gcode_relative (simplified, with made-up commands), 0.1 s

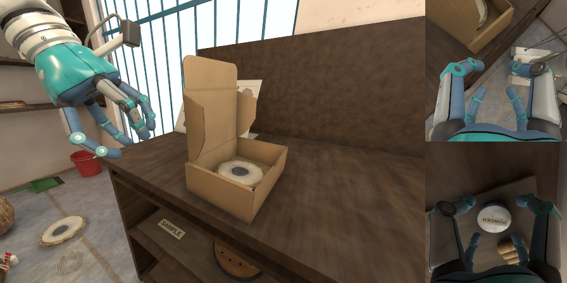R 291 -802 34, 0 0 -100, -98 20 0, 82, tips 0 -48 123, 47 0 123, 0 47 123, -48 0 123. L 401 98 170, 5 -50 -86, -63 -69 36, 53, tips 0 33 123, 33 0 123, 0 -33 123, -33 0 123. Base. Head -5 21. Camera 170 -7 245, 93 -7 -35, -8 -100 0

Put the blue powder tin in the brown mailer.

T1 G91 G1 X-0.2 Y-0.2 Z-1.5 A0.0 B0.0 C0.0 S81.9
T2 G91 G1 X0.0 Y0.0 Z0.0 A0.0 B0.0 C0.0 S53.1
